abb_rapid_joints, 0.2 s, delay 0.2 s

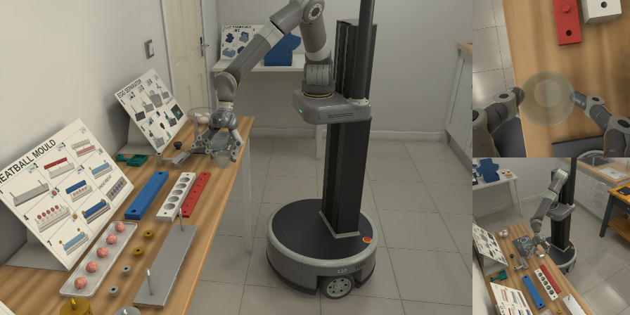R joints -64 36 -46 115 53 46 -7, 545 294 903, 17 30 -94, 86 -50 0, 64, tips 0 -50 176, 30 116 163, 0 37 178, -30 117 164. Torso joints 733. Base. Camera 661 1611 1556, -12 -89 -45, -99 15 -5
MoveAbsJ [-63.5,35.5,-46.0,114.6,53.0,46.2,-7.4], vmax, fine, tool0;
g_MoveTo 63.8;
Set_thumb [0.0,-50.2,175.9];
Set_index [30.3,116.2,163.4];
Set_middle [0.0,36.9,177.9];
Set_ring [-30.3,116.9,163.5];
Set_torso [733.5];
Set_base [0.0,0.0,0.0];

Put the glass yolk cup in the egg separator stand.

MoveAbsJ [-66.1,31.1,-49.5,115.4,46.7,48.1,-3.7], vmax, fine, tool0;
g_MoveTo 48.8;
Set_thumb [0.0,-37.1,174.0];
Set_index [30.3,103.4,171.9];
Set_middle [0.0,19.2,173.8];
Set_ring [-30.3,104.1,172.1];
